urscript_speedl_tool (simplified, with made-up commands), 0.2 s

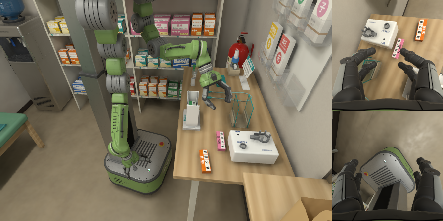R -192 992 643, 24 96 16, -80 29 -52, 126, tips 18 -74 147, 18 74 147, -18 74 147, -18 -74 147. L 225 559 683, 39 77 -51, -92 33 -21, 54, tips 18 35 147, 18 -35 146, -18 -35 146, -18 34 146. Base. Camera 1508, -2 66 75, 100 3 0

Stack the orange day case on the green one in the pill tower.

right: speedl(in_tool([-0.002, -0.004, -0.001, 0.00, 0.00, 0.00]), a=5)
right: rq_move(0)
right: set_thumb([0.000, 0.000, 0.000])
right: set_index([0.000, 0.000, 0.000])
right: set_middle([0.000, 0.000, 0.000])
right: set_ring([0.000, 0.000, 0.000])
left: speedl(in_tool([-0.005, -0.003, -0.003, 0.00, 0.00, 0.00]), a=5)
left: rq_move(146)
left: set_thumb([0.000, 0.000, 0.000])
left: set_index([0.000, 0.000, 0.000])
left: set_middle([0.000, 0.000, 0.000])
left: set_ring([0.000, 0.000, 0.000])
set_base([0.000, -0.020, -0.02])
